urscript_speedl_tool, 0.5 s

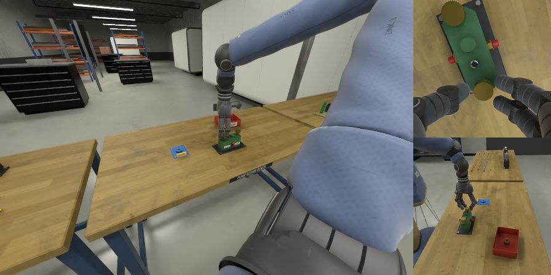R 81 371 657, 0 100 1, 4 1 -100, 32, tips 0 -28 176, 15 26 178, -15 26 178. Camera 477, 0 52 85, 100 0 0

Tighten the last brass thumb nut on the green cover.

speedl(in_tool([-0.002, 0.002, -0.001, -0.01, 0.00, -1.82]), a=5)
rq_move(202)
set_thumb([0.000, 0.000, 0.000])
set_index([0.000, 0.000, 0.000])
set_middle([0.000, 0.000, 0.000])
